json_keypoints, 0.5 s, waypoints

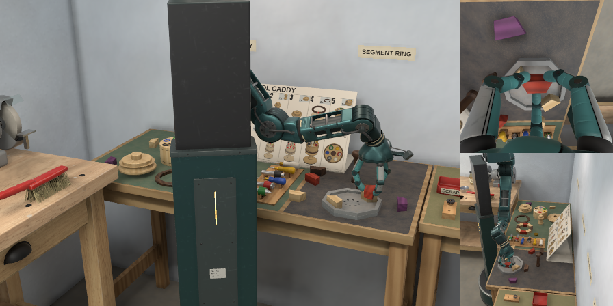R -68 -478 74, 0 1 -100, -53 85 1, 33, tips 0 -21 152, 20 12 152, -26 15 152. Base. Camera -1546 22 760, 94 -4 -35, -5 -100 -2
{"arm": {"points": [-67.5, -478.8, 194.3, -53.9, -500.7, 74.2, -82.1, -455.6, 74.5], "thumb": [0.0, -21.4, 151.7], "index": [20.2, 11.7, 151.6], "middle": [-25.9, 14.9, 152.3]}, "base": [0.0, 0.0, 0.000]}

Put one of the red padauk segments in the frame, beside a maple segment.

{"arm": {"points": [-67.6, -479.8, 169.6, -57.6, -495.9, 49.5, -78.5, -462.6, 49.7], "thumb": [0.0, -19.9, 151.2], "index": [17.1, 13.6, 150.9], "middle": [-20.9, 8.9, 150.3]}}
